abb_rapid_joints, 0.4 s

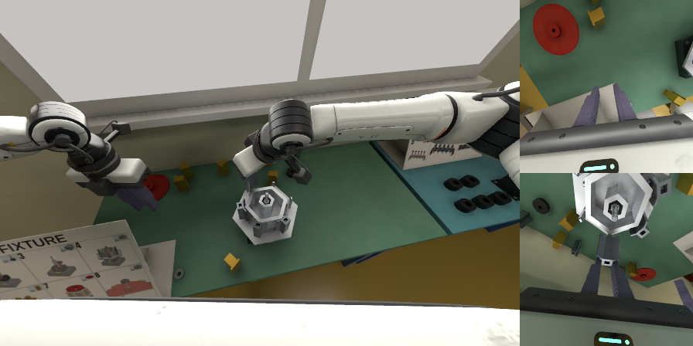R joints 90 22 -95 113 -116 67 54, 458 45 216, 37 33 -87, -67 74 0, 21. L joints 101 73 -109 124 -92 81 -129, 363 315 175, 0 0 -100, 0 -100 0, 31. Torso joints 401. Base. Head 1 52. Camera 145 1 603, 62 1 -79, 2 -100 0
T_ROB_R: MoveAbsJ [90.3,22.1,-94.9,112.5,-115.5,66.7,54.1], vmax, fine, tool0;
T_ROB_R: g_MoveTo 20.7;
T_ROB_L: MoveAbsJ [101.0,72.6,-108.8,123.7,-91.8,81.4,-129.4], vmax, fine, tool0;
T_ROB_L: g_MoveTo 30.6;
Set_torso [400.6];
Set_base [0.0,0.0,0.0];
Set_head [0.9,51.9];

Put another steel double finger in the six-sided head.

T_ROB_R: MoveAbsJ [88.0,22.1,-96.4,112.1,-118.4,65.5,54.5], vmax, fine, tool0;
T_ROB_R: g_MoveTo 0.0;
